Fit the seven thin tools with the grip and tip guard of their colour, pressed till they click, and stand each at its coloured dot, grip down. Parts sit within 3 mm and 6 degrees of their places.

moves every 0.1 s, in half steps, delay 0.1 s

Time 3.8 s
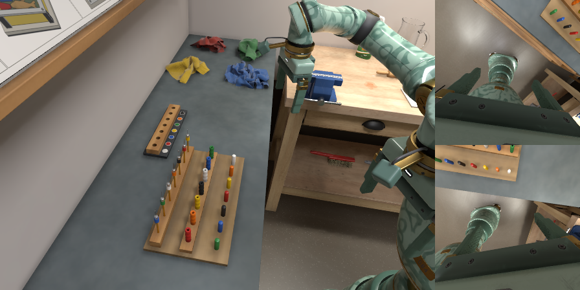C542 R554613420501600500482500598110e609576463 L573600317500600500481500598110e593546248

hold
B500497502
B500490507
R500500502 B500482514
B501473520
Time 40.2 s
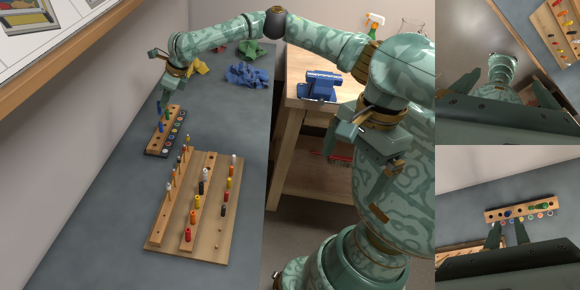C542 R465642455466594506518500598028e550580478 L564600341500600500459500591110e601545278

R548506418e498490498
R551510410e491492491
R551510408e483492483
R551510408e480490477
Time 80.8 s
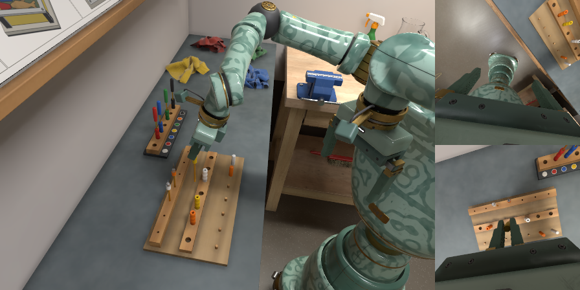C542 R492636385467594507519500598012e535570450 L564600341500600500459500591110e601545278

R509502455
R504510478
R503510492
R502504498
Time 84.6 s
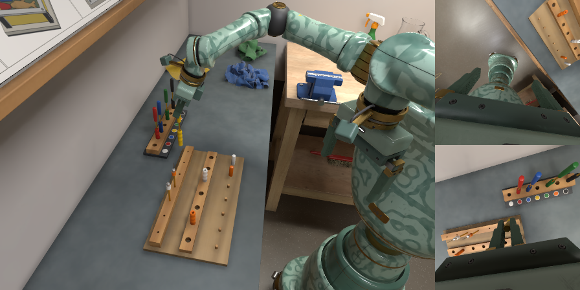C542 R476636434467594505518501598012e550578477 L564600341500600500459500591110e601545278

R466498603
R455500594
R444502583
R447508560
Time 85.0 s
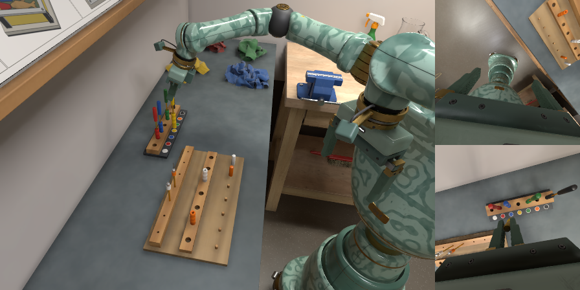C542 R468637456467594505518501598012e553581481 L565600341500600500459500591110e601545278

R459516539
R477522518
R492524505
R500516500
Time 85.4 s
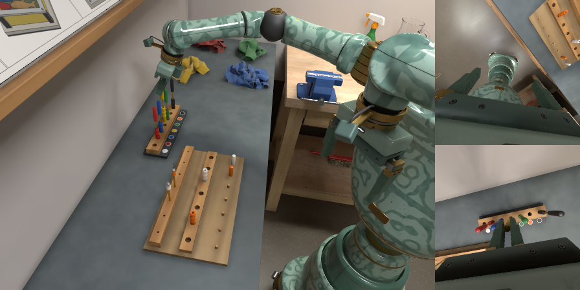C542 R458640467467594506518500598012e548582476 L564600341500600500459500591110e601545278

R500506498
hold
hold
hold
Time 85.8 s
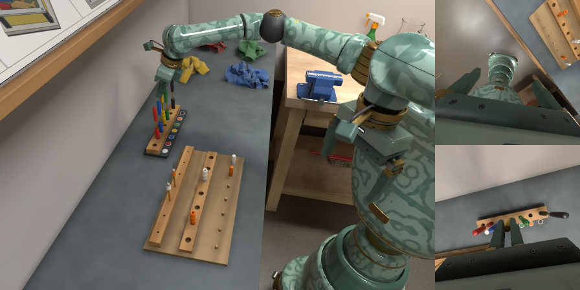C542 R458642467466594506518500598012e548583475 L564600341500600500459500591110e601545278

hold
R502502500
R502506500
R502512502
R502518500
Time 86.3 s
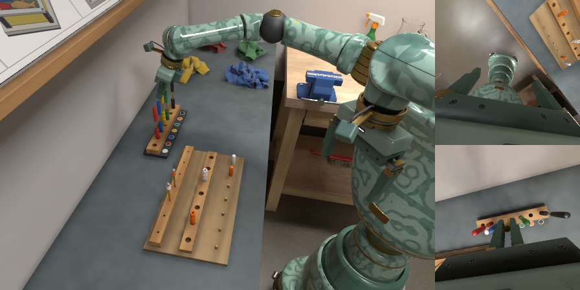C542 R458643467466594506518500598012e548583475 L564600341500600500459500591110e601545278

R502524500
R500526500
R500516500
hold
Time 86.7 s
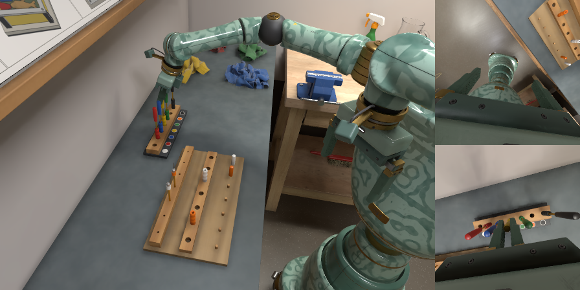C542 R458648467466594506518500598012e547585475 L564600341500600500459500591110e601545278

R502500500
hold
R500502500500500500516
hold
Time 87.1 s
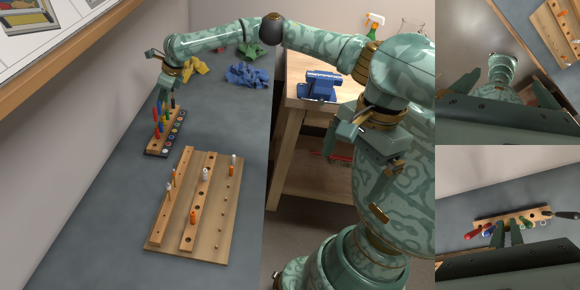C542 R458649467466594506518500598012e547585475 L564600341500600500459500591110e601545278

hold
hold
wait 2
R514484497
R528472494
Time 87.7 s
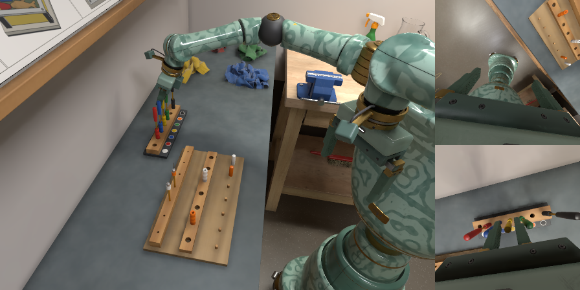C542 R458649467466594506518500598028e547585475 L564600341500600500459500591110e601545278

R541464491
R553466482
R559488463
R562512445e524500524
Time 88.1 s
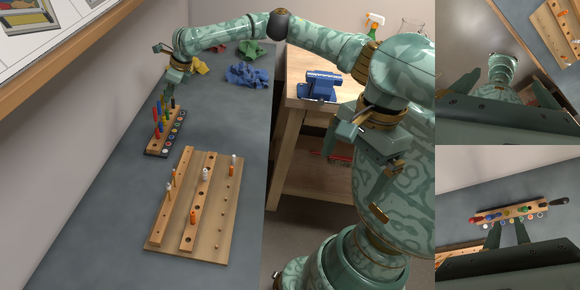C542 R465643465466594506518500598028e554583482 L564600341500600500459500591110e601545278

R565526433e519500517
R570530426
R574534426
R572534426500500500500
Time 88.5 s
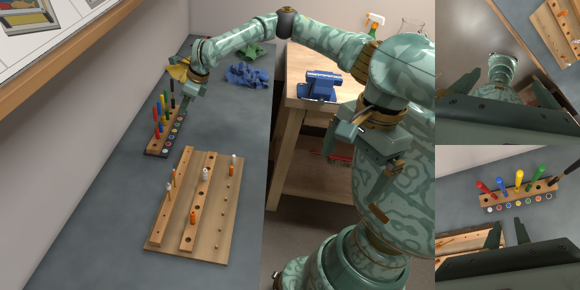C542 R481647450466594506518500598028e559584487 L564600341500600500459500591110e601545278

R572534424
R574534422500500498500
R572534424
R572534426e472500476
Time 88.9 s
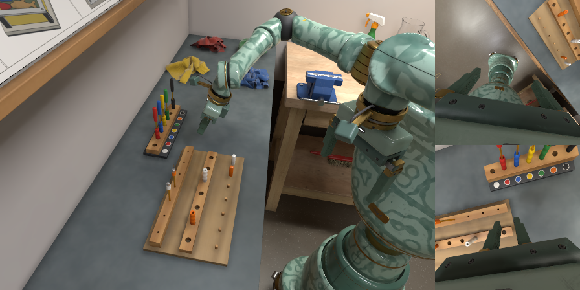C542 R498655434466594506518500598028e559585486 L564600341500600500459500591110e601545278

R572532424e463496467
R566532427
R556532441
R543530459
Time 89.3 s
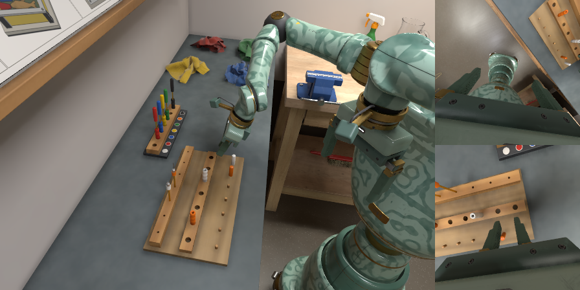C542 R513662418466594507519500598028e551585479 L564600341500600500459500591110e601545278

R524522476
R511516489
hold
hold
